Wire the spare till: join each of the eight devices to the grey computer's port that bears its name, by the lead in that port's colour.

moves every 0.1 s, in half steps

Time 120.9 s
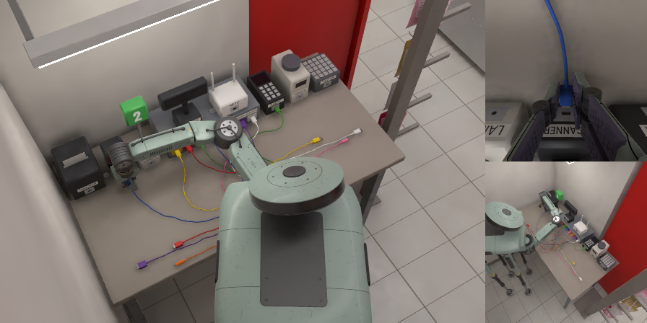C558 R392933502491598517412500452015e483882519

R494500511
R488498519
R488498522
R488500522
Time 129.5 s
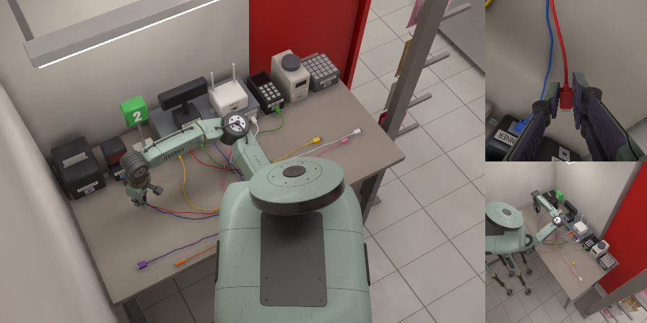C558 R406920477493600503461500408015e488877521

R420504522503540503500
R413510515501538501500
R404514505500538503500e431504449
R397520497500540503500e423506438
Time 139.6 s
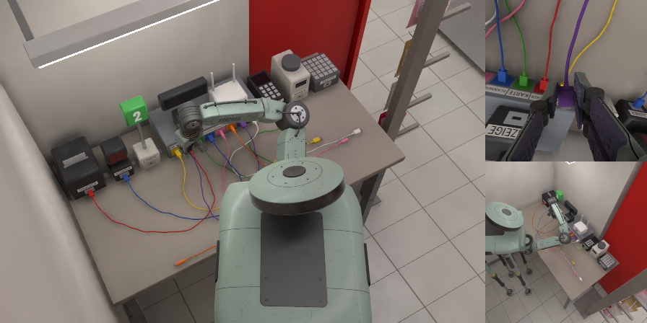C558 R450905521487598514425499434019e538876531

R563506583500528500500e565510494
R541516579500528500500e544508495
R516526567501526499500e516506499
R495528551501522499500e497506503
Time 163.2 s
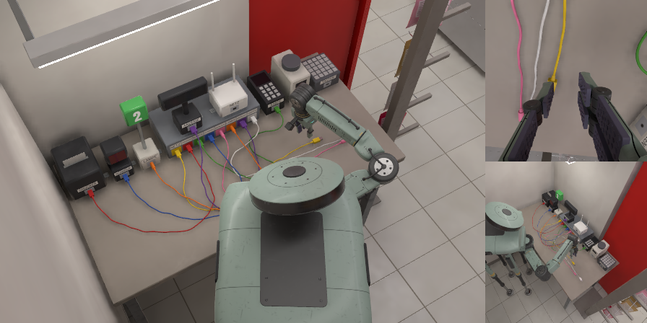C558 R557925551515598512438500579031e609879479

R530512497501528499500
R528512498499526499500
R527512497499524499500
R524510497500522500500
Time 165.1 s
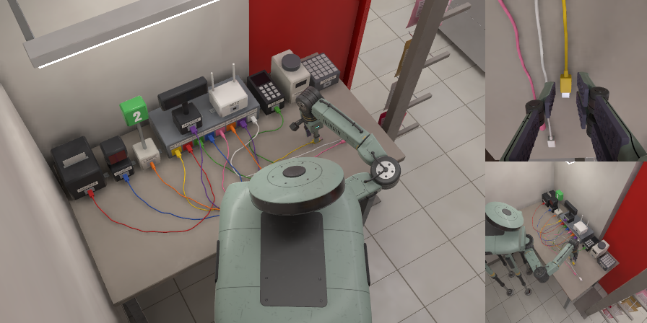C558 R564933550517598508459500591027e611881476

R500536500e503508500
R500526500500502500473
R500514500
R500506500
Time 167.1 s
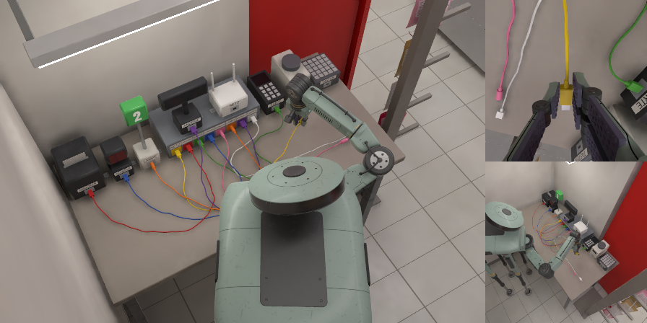C558 R550916558511598516418500557015e605877486

R463476516500462500500
R461478514500462500500
R456478511500460500500
R450480505501462501500
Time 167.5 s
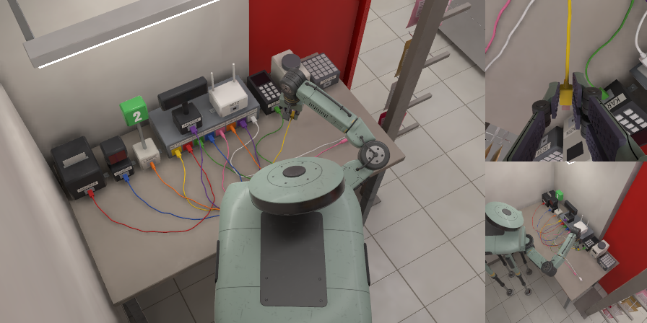C558 R542911560506598518405500532015e602877492

R443480501501462501500
R436482496500462500500e476494530
R430486492500462500500e473492533
R420486487500462500500e470492536
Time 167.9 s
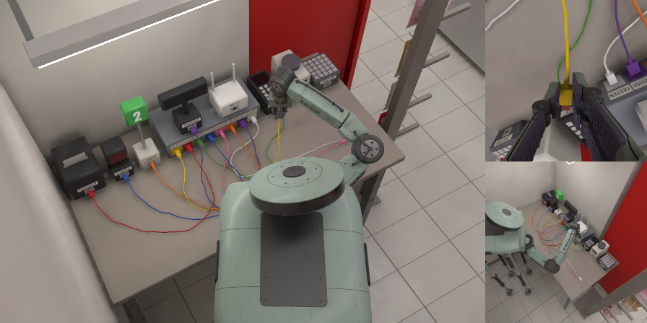C558 R529908560501598519400500506015e597877498

R413488480500462500500e466494540
R408490474500462500500e462496541
R406494475500462500500e457496542
R411498484499462501500e455496542
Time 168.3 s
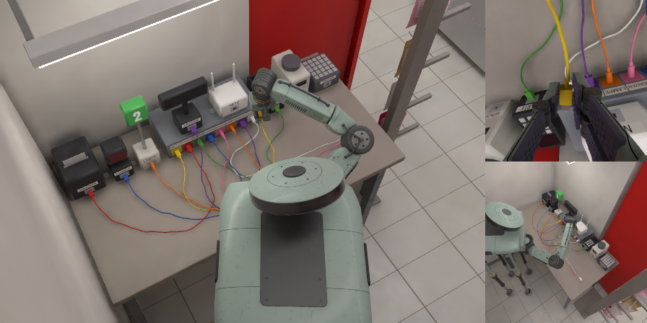C558 R510906555497598519402501478015e589875506

R425508499499466501500
R440518515500468503500
R457524527501474501500
R471524530501480501500
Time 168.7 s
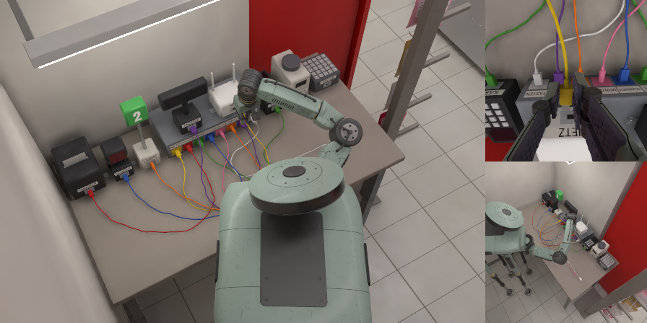C558 R497909557492598517410500457015e582877514

R485516519500488500500
hold
hold
hold
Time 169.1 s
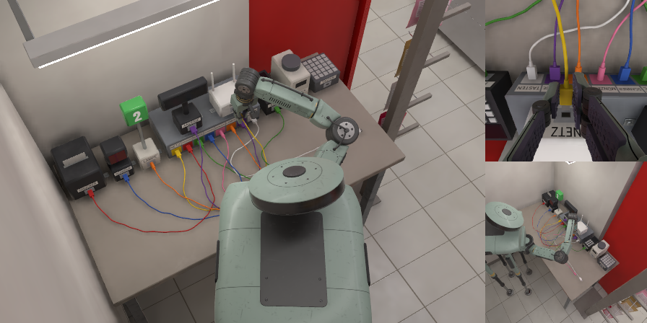C558 R495911559491598517412500452015e580879516

hold
R494500511
R488500522500498500500
R486500526
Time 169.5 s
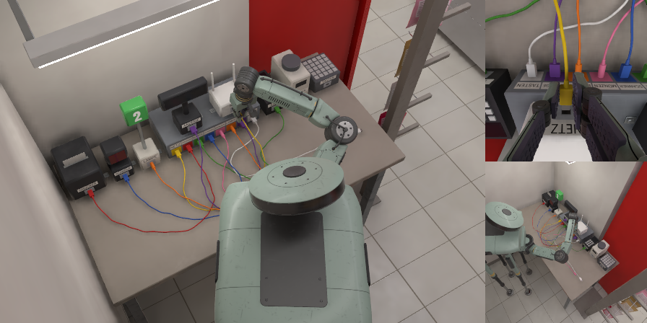C558 R494910562491598517412500452015e578879517

R486500526
R486500526
R486500529
hold
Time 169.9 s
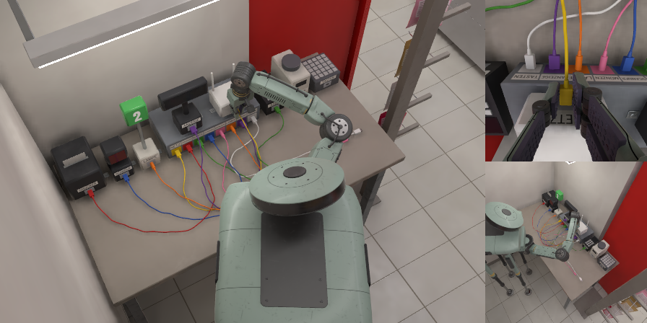C558 R492910565492599514413500451015e574879520

hold
R497502508e509494492
R501502499
R503500497
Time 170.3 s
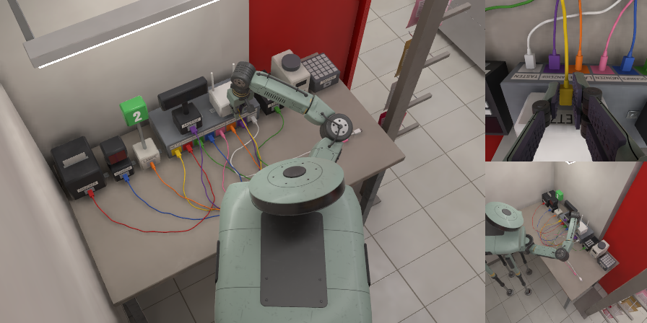C558 R492910565491598516413500451015e575878519

hold
hold
R501500499500500500510
hold
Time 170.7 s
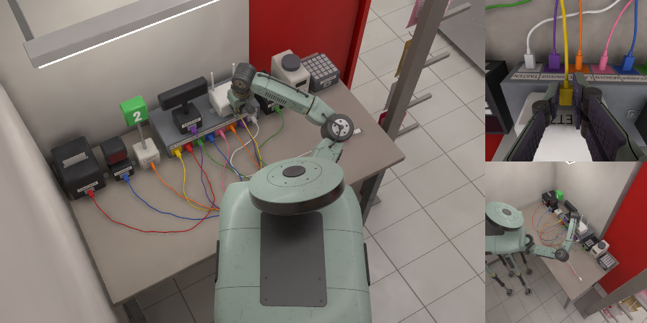C558 R493911565491598516413500451017e576879519

hold
hold
R500488497
R505470490
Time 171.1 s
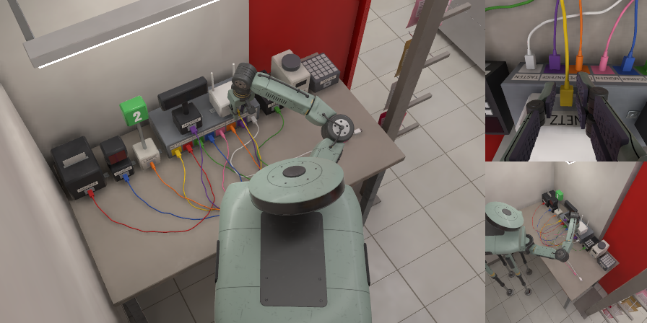C558 R493910565491598516413500451026e576878518

R514452474500506500500
R526442451500516500500
R539450442500524500505e534464457
R552470444500532500500
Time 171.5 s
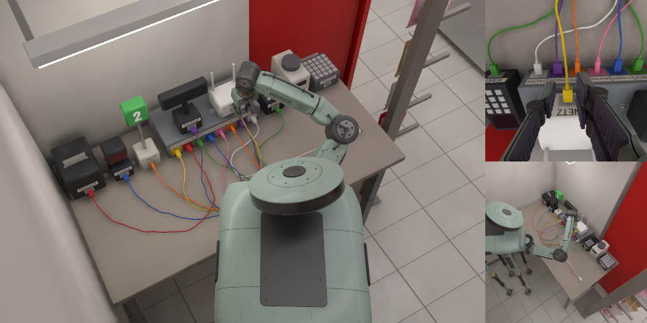C558 R498900556492598518409500459026e580873513

R568490459500538500500
R580508478499538499500
R591518495499540499500
R593524504499540501500e554512447
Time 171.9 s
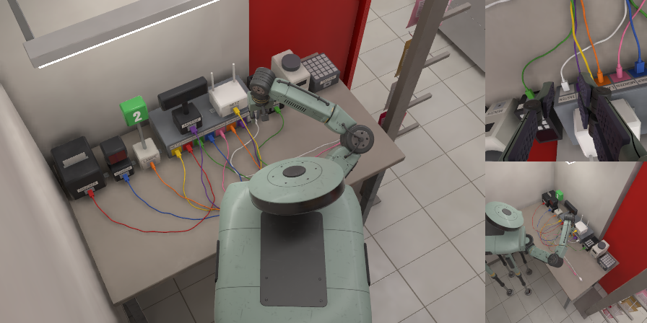C558 R514900551498598519401500486030e591872503

R595526508499538501500e550512445
R599528509499538499500e547514445
R597528511499538499500e542518451
R594528511500538500500e537516452
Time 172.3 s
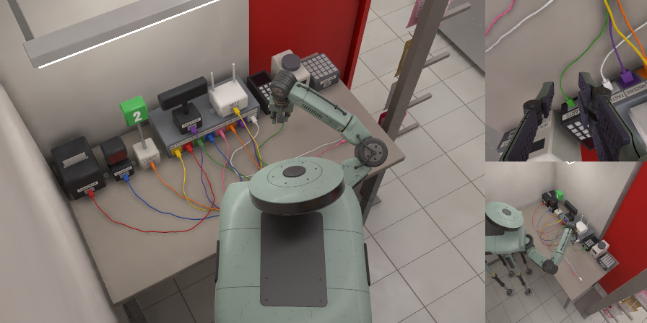C558 R533905553502598519401500513030e601876492

R595528508500538500500e534516452
R599528509500538497500e532516452
R599528509499538499500e527516456
R596528509500538500500e523514457
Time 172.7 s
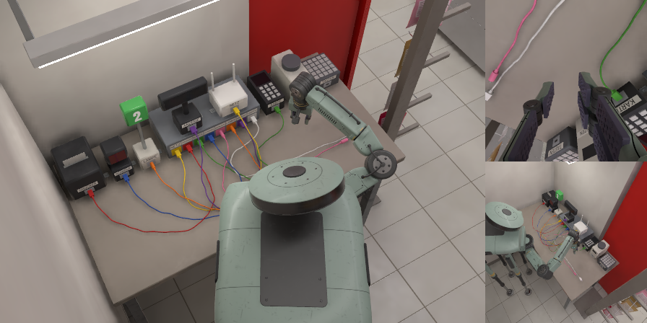C558 R553911555507598517408500539030e608879482

R596528509500540500500e521512458
R593528509501538499500e517512465
R596526509501540499500e515510467
R597528508501538499500
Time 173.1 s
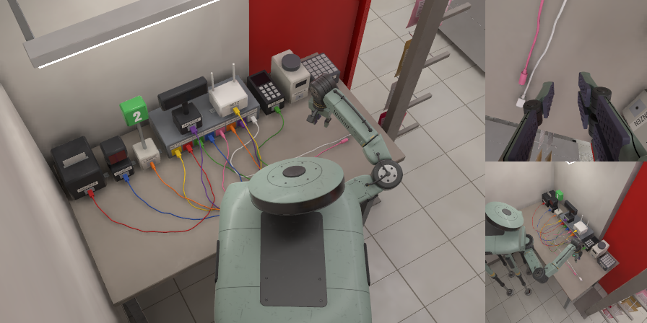C558 R573917557512598515423499563030e612882474

R593526509500536500500
R592528511499536499500
R585528509499534499500e506508486
R582530506501534499500e506508486
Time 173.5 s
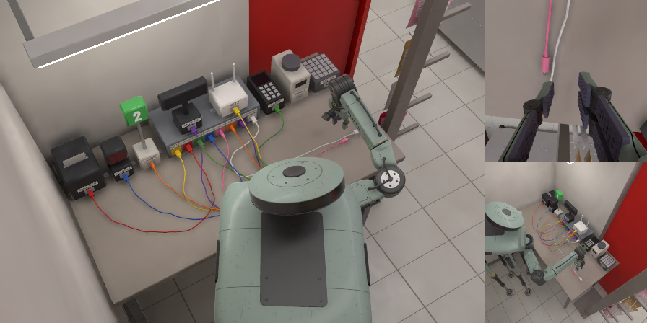C558 R592923559515598511441500581030e614885471

R573528506501530499500e505508490
R561524507501524499500e505510493
R542518504500516500500
R520508501500508500500
